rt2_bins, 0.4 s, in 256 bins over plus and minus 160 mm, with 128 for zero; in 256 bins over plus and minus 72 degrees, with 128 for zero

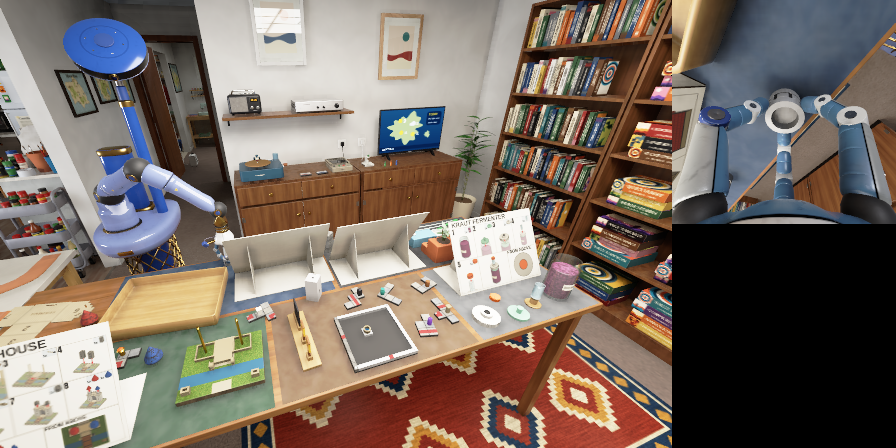R 300 466 33, 2 -2 -100, -100 -2 -2, 40, tips 0 -28 147, 26 15 147, -22 13 147. Base. Camera 1525 638 801, -84 26 -47, 30 95 -2

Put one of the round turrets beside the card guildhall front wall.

0 129 127 131 128 128 128 214 128 131 127 125 126 127 131 126 127 128 128 128
